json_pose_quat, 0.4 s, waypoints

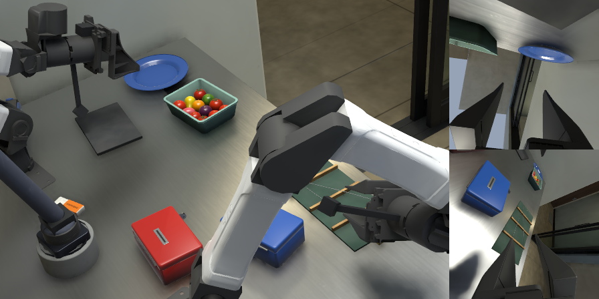R 329 -352 113, 32 83 -45, 47 28 84, 41. L 356 295 102, 95 -6 -32, 5 100 -4, 75. Camera -313 -926 925, 46 63 -62, 74 -66 -12
{"right": {"position": [0.329, -0.352, 0.113], "rotation": [0.006, 0.296, 0.800, 0.522], "gripper": 0.041}, "left": {"position": [0.356, 0.295, 0.102], "rotation": [0.584, 0.008, 0.811, -0.033], "gripper": 0.075}}

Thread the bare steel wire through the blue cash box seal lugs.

{"right": {"position": [0.351, -0.327, 0.101], "rotation": [0.060, -0.025, 0.921, 0.385], "gripper": 0.028}}
